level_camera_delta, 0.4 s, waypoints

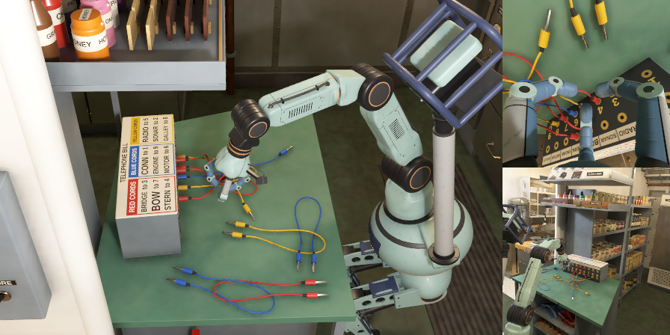R -61 1012 1080, -29 96 3, -86 -25 -44, 28, tips 0 -22 133, 19 11 132, -19 11 132. Base. Camera 1112, 1 65 76, 100 -2 0

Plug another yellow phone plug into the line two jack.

R549556435497517483499i500500500m500500500 B500500500
